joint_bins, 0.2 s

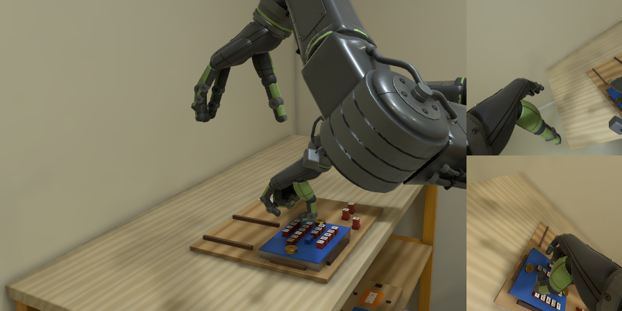R joints 89 7 -92 106 53 -100 102, 441 46 109, 0 -5 -100, 99 -12 1, 24, tips 17 20 107, 16 74 108, 7 43 74, -10 41 66, -22 39 59. L joints 116 57 -73 109 -93 100 -130, 443 254 369, 0 0 -100, -100 0 0, 96, tips 15 12 123, 21 -106 124, 4 -106 125, -13 -107 122, -28 -104 102. Torso joints 421. Base. Camera 147 936 515, 40 -87 -27, -91 -41 -5

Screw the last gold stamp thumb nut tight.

135 140 140 137 136 140 106 65 128 128 128 128 128 128 128 128 128 128 128 128 129 128 128 128 129 128 128 128 128 127 255 128 128 128 128 128 128 128 128 128 128 128 128 128 128 128 128 128 128 128
